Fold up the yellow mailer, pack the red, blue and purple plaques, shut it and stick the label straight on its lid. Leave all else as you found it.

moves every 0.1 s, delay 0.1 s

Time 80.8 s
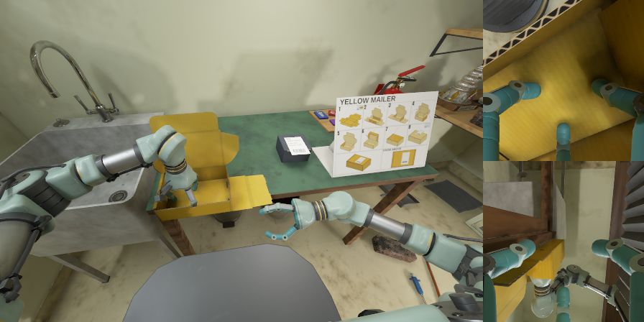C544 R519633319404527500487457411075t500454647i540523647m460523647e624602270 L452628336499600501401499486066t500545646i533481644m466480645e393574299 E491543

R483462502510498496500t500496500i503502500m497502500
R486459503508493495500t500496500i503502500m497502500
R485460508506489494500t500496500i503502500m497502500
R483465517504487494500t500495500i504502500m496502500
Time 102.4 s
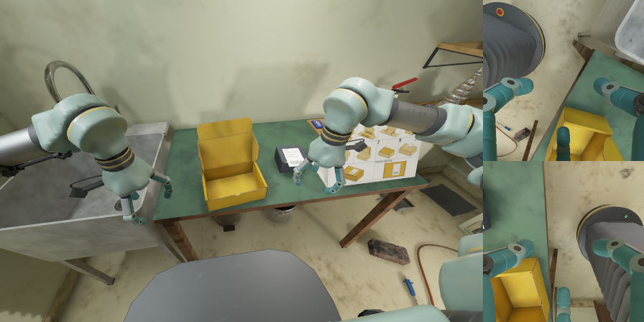C544 R554598330500600501463501407077t500453646i540524647m460523647e618550302 L438598311500600500411500545080t500548647i541476646m459476647e375554283 E491543

R500472499e499473501 L500472498e500474501
R500471498e499473501 L499471499e501473501
R500472498e499473501 L499471499e500473501
R500471499e499472501 L499471499e500472501
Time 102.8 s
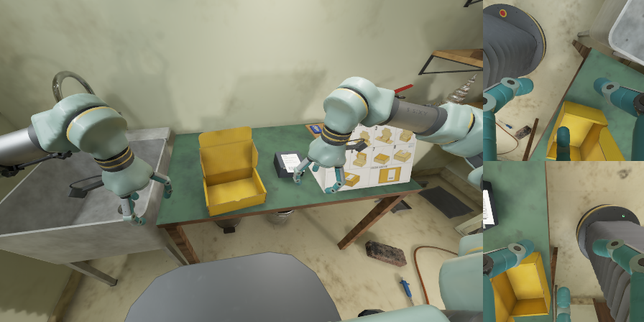C544 R554598330500600501463501407077t500453646i540524647m460523647e618550302 L438598311500600500411500545080t500548647i541476646m459476647e375554283 E491543

R500471499e499472501 L500471499e501472501
R500473499e499474502 L500474499e501474501
R500473499e499474502 L500473499e501474501
R500474499e499474502 L500474498e501474501
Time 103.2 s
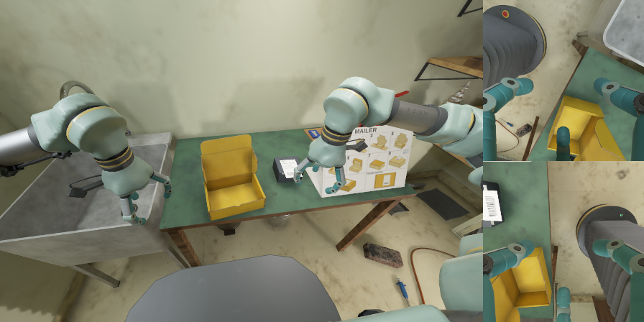C544 R554598330500600501463501407077t500453646i540524647m460523647e618549302 L438598311500600500411500545080t500548647i541476646m459476647e375554283 E491543

R499477499e499475502 L500477498e500476501
R499484498e498482502 L500484498
hold
hold
